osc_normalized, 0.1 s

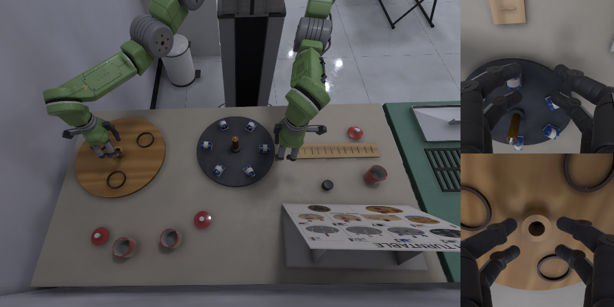R 459 -518 71, 0 0 -100, -96 -28 0, 43, tips 18 -30 147, 18 30 147, -18 29 146, -18 -30 146. L 506 79 127, -1 -3 -100, 100 -7 -1, 36, tips 18 26 147, 18 -26 147, -18 -26 147, -18 25 146. Base. Camera 829 -74 774, -43 -3 -90, 0 100 -3

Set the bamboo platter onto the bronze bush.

[0.000, 0.000, 0.000, 0.000, 0.000, 0.000, 0.31, 0.000, 0.000, 0.000, 0.000, 0.000, 0.000, 0.000, 0.000, 0.000, 0.000, 0.000, 0.000, 0.054, 0.151, -0.020, 0.000, 0.000, 0.000, 0.43, 0.000, 0.000, 0.000, 0.000, 0.000, 0.000, 0.000, 0.000, 0.000, 0.000, 0.000, 0.000, 0.000, 0.000, 0.000]
